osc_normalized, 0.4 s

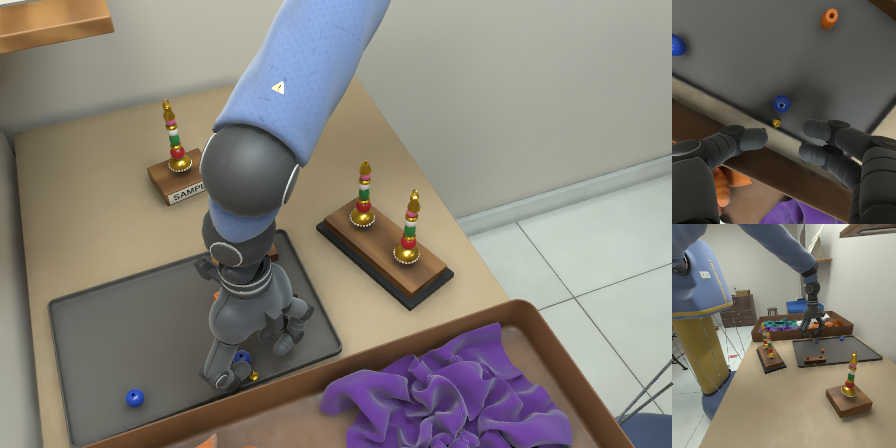R 848 -127 46, 1 1 -100, -75 -66 -1, 36, tips 0 -30 158, 15 29 160, -15 28 160. Base. Camera 807 324 820, -9 -66 -75, -99 13 1

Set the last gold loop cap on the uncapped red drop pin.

[-0.008, 0.001, -0.101, 0.001, 0.004, -0.083, 0.52, 0.000, 0.000, 0.000, 0.000, 0.000, 0.000, 0.000, 0.000, 0.000, 0.000, 0.000, 0.001]
